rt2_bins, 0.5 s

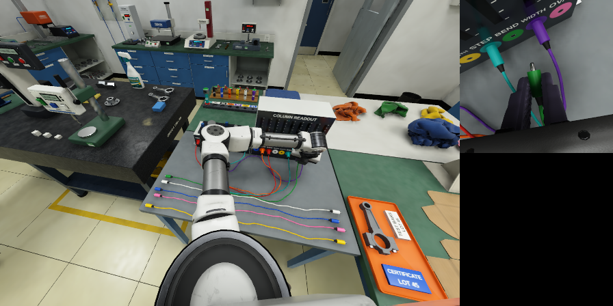R 702 -389 92, 38 -20 -91, -49 -87 -1, 13. Base. Camera 249 -6 677, 67 -5 -74, -8 -100 0

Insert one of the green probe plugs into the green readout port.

0 149 127 104 127 129 156 255 128 128 128
